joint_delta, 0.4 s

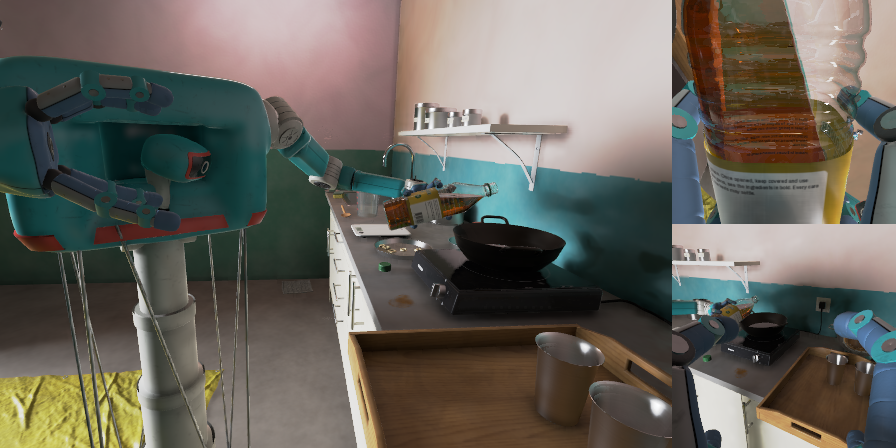R joints 35 34 -18 111 110 -52 91, 455 -46 360, 6 100 0, 71 -4 -70, 118, tips 0 -49 122, 53 0 123, 0 83 118, -83 0 118. L joints -40 51 37 88 -25 76 -70, 266 581 214, 76 -65 -1, 31 34 89, 101, tips 0 55 124, 61 0 124, 0 -60 124, -55 0 124. Torso joints 593. Camera 809 -103 367, -78 58 -24, 59 81 2

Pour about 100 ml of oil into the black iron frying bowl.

R497501503499503497496501t500500500i500500500m500501500r500500500 L492504495504509494492485t500493501i485500501m500517501r515500500 T501
